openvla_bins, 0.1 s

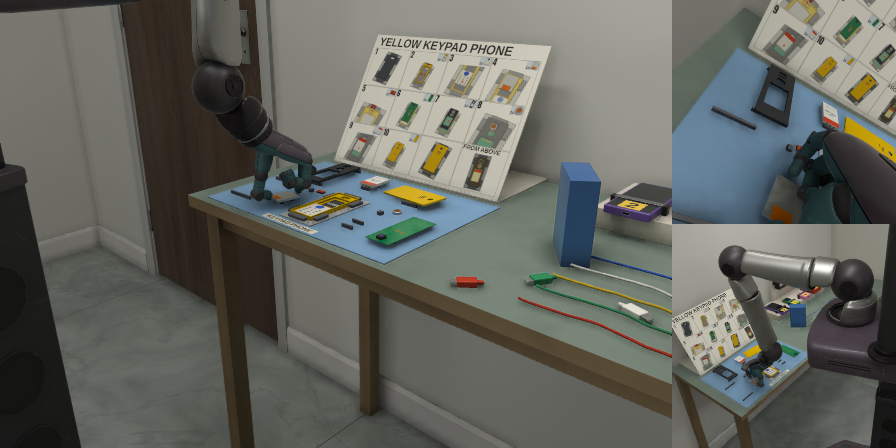R -89 -44 1090, -2 90 43, 83 -22 51, 28, tips 16 17 107, 16 76 108, 6 44 74, -10 40 66, -21 39 59. Base. Camera 366, -2 -93 -37

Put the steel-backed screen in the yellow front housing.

128 128 128 128 128 128 60 129 132 128 129 124 128 128 128 128 128 128 128 128 128 128 128 128 128
